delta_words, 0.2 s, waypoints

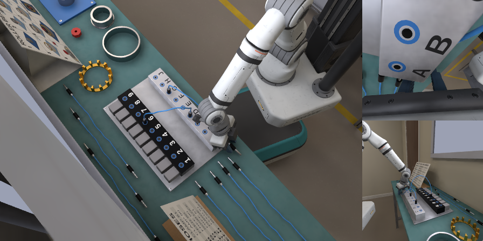R 201 1179 402, 39 90 -18, 39 1 92, 31. Base. Camera 1195, 2 92 39, 100 -2 0

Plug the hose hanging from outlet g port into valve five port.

R right 2 down 4 tipaway 0 close 29
